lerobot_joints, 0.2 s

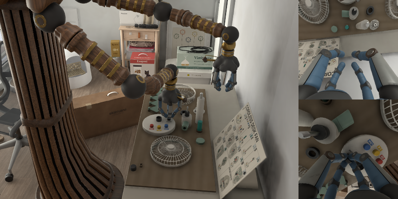R joints 15 52 -97 82 52 -81 -113, 584 74 849, 0 -3 -100, -99 -11 0, 13, tips 0 -16 178, 13 0 179, 0 16 178, -12 0 178. L joints 6 77 -82 47 75 -86 -11, 864 9 1092, 0 0 -100, -62 78 0, 37, tips 0 28 179, 29 0 179, 0 -28 179, -29 0 179. Torso joints 534. Base. Camera 623 -1470 1886, -9 85 -52, 99 10 0
{"right_j1.pos": 15.0, "right_j2.pos": 52.4, "right_j3.pos": -97.4, "right_j4.pos": 82.0, "right_j5.pos": 52.3, "right_j6.pos": -80.7, "right_j7.pos": -113.0, "right_grip.pos": 7, "right_thumb_x.pos": 0.0, "right_thumb_y.pos": -16.3, "right_thumb_z.pos": 178.2, "right_index_x.pos": 12.7, "right_index_y.pos": 0.1, "right_index_z.pos": 178.6, "right_middle_x.pos": -0.5, "right_middle_y.pos": 16.4, "right_middle_z.pos": 178.0, "right_ring_x.pos": -11.9, "right_ring_y.pos": -0.4, "right_ring_z.pos": 178.0, "left_j1.pos": 6.1, "left_j2.pos": 76.6, "left_j3.pos": -82.2, "left_j4.pos": 47.1, "left_j5.pos": 74.6, "left_j6.pos": -86.3, "left_j7.pos": -10.7, "left_grip.pos": 19, "left_thumb_x.pos": 0.0, "left_thumb_y.pos": 28.4, "left_thumb_z.pos": 178.6, "left_index_x.pos": 28.9, "left_index_y.pos": -0.1, "left_index_z.pos": 179.0, "left_middle_x.pos": -0.3, "left_middle_y.pos": -28.5, "left_middle_z.pos": 178.7, "left_ring_x.pos": -28.7, "left_ring_y.pos": -0.2, "left_ring_z.pos": 178.9, "t1.pos": 534.3, "forward.pos": 0.0, "left.pos": 0.0, "turn_left.pos": 0.0}

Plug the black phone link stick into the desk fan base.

{"right_j1.pos": 14.9, "right_j2.pos": 51.7, "right_j3.pos": -97.8, "right_j4.pos": 80.8, "right_j5.pos": 52.0, "right_j6.pos": -79.7, "right_j7.pos": -113.5, "right_grip.pos": 0, "right_thumb_x.pos": 1.0, "right_thumb_y.pos": 13.7, "right_thumb_z.pos": 156.1, "right_index_x.pos": -32.2, "right_index_y.pos": 0.1, "right_index_z.pos": 139.6, "right_middle_x.pos": 0.5, "right_middle_y.pos": -25.6, "right_middle_z.pos": 145.0, "right_ring_x.pos": 30.1, "right_ring_y.pos": 0.6, "right_ring_z.pos": 142.0, "left_j1.pos": 6.0, "left_j2.pos": 76.7, "left_j3.pos": -82.2, "left_j4.pos": 46.9, "left_j5.pos": 74.7, "left_j6.pos": -86.3, "left_j7.pos": -10.8, "left_grip.pos": 19, "left_thumb_x.pos": 0.0, "left_thumb_y.pos": 28.7, "left_thumb_z.pos": 177.9, "left_index_x.pos": 28.7, "left_index_y.pos": -0.1, "left_index_z.pos": 179.0, "left_middle_x.pos": -0.3, "left_middle_y.pos": -28.3, "left_middle_z.pos": 178.7, "left_ring_x.pos": -28.6, "left_ring_y.pos": -0.2, "left_ring_z.pos": 178.1, "t1.pos": 533.6, "forward.pos": -0.1, "left.pos": 0.0, "turn_left.pos": 0.0}
